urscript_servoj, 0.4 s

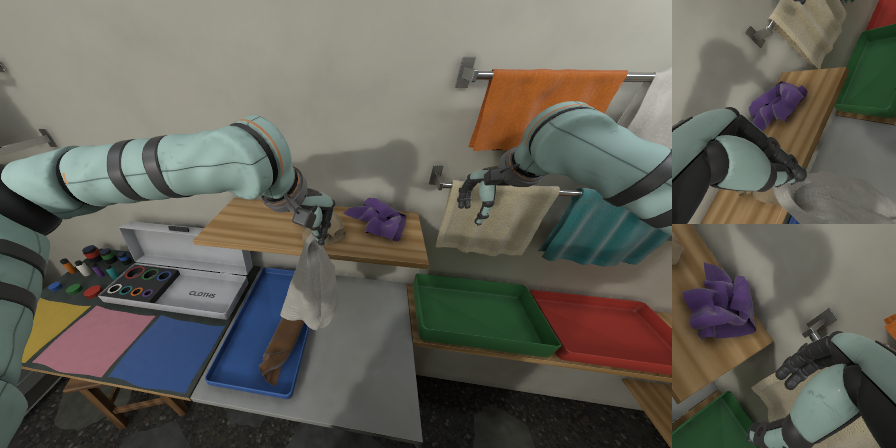R joints 76 62 -48 99 101 -95 68, 537 -198 497, 0 1 -100, 97 23 0, 44, tips 13 11 105, 17 68 105, 4 67 105. L joints 88 63 -60 124 104 -90 84, 411 91 493, 0 0 -100, -89 45 0, 0, tips 11 -42 103, 18 -37 104, 3 -44 108. Torso joints 402. Base. Head 9 36. Camera 86 12 769, 80 12 -59, 15 -99 0
servoj([1.3314, 1.0815, -0.8441, 1.7283, 1.7577, -1.6657, 1.1855]) # right
rq_move(114) # right
set_thumb([0.013, 0.011, 0.105]) # right
set_index([0.017, 0.068, 0.105]) # right
set_middle([0.004, 0.067, 0.105]) # right
servoj([1.5416, 1.1060, -1.0440, 2.1709, 1.8234, -1.5774, 1.4631]) # left
rq_move(255) # left
set_thumb([0.011, -0.042, 0.103]) # left
set_index([0.018, -0.037, 0.104]) # left
set_middle([0.003, -0.044, 0.108]) # left
set_torso([0.402])
set_base([0.000, 0.000, 0.0000])
set_head([0.1489, 0.6207])

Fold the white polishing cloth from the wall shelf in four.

set_thumb([0.012, 0.010, 0.104]) # right
servoj([1.5407, 1.1064, -1.0430, 2.1698, 1.8248, -1.5764, 1.4603]) # left
set_thumb([0.014, -0.052, 0.099]) # left
set_index([0.017, -0.031, 0.100]) # left
set_middle([0.004, -0.033, 0.102]) # left
set_base([0.000, 0.000, -0.0001])
set_head([0.1489, 0.6222])
